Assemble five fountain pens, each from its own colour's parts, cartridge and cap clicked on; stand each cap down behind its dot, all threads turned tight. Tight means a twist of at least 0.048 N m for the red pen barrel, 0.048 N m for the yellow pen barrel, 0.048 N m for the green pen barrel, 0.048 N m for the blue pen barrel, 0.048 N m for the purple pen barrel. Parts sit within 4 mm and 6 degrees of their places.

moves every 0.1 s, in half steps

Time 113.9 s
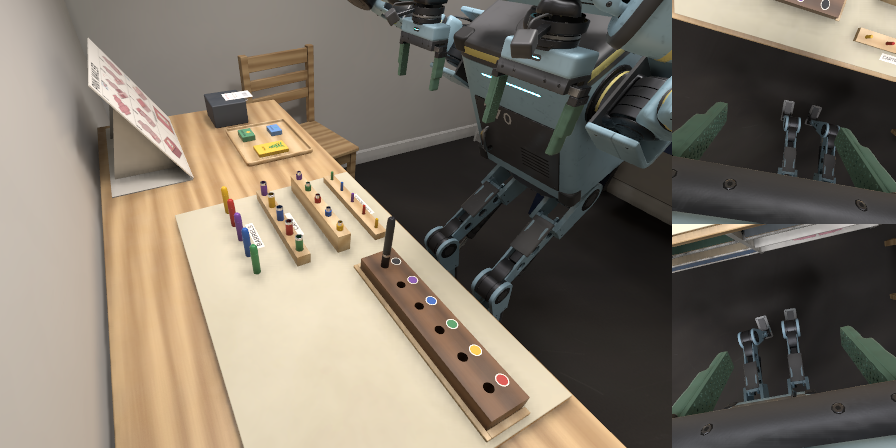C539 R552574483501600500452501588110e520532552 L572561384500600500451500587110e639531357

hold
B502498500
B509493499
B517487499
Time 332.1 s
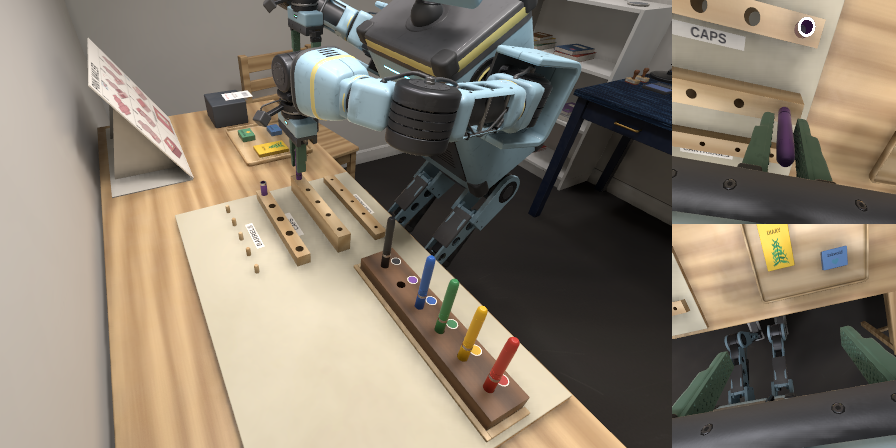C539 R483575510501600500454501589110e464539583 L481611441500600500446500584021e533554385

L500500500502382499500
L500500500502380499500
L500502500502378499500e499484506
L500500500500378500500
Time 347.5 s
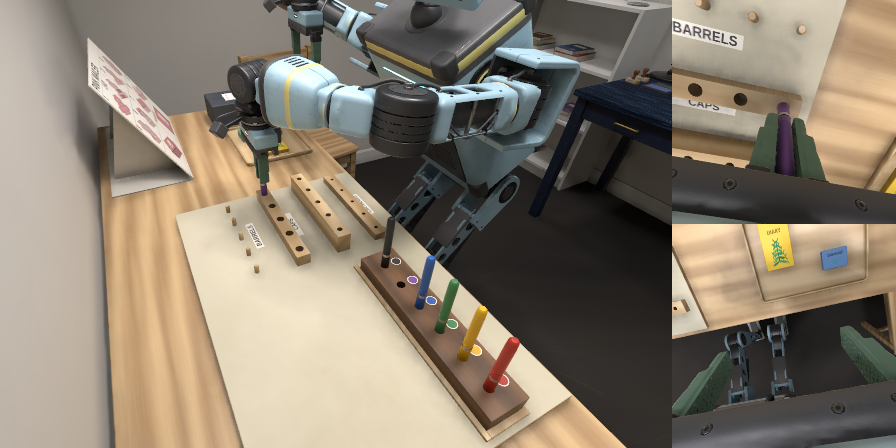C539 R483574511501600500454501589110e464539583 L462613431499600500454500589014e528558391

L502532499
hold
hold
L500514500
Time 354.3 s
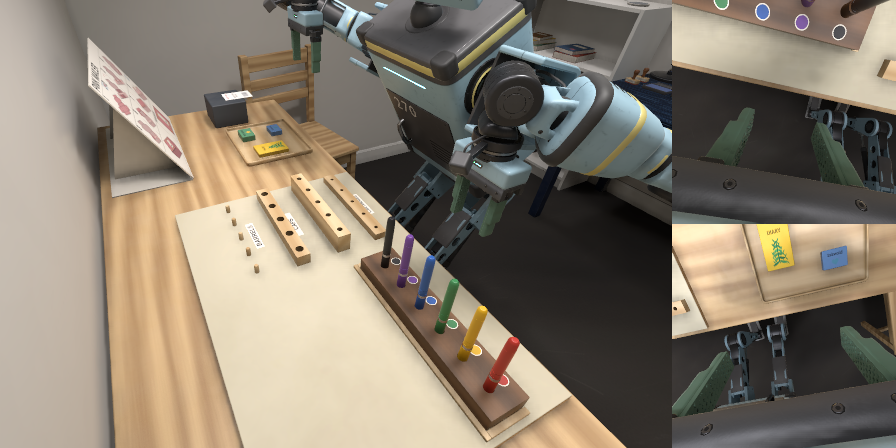C539 R483574510501600500454501589110e464539583 L560597376500600500454500589060e632566365

done
